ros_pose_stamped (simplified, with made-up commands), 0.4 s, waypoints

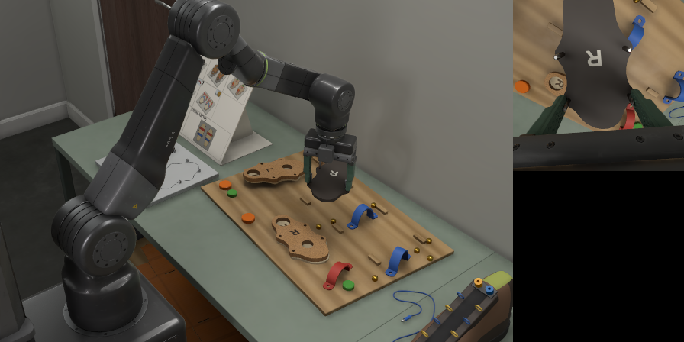R 636 -19 164, 0 0 -100, 53 -85 0, 88. Base. Camera -298 -968 1071, 50 66 -55, 79 -61 -1
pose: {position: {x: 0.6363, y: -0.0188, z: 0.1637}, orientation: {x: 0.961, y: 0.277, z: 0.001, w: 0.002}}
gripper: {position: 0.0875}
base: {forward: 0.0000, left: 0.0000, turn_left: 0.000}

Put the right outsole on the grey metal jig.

pose: {position: {x: 0.5815, y: 0.0902, z: 0.1669}, orientation: {x: 0.806, y: 0.592, z: -0.002, w: 0.001}}
gripper: {position: 0.0776}
base: {forward: -0.0001, left: 0.0001, turn_left: 0.000}
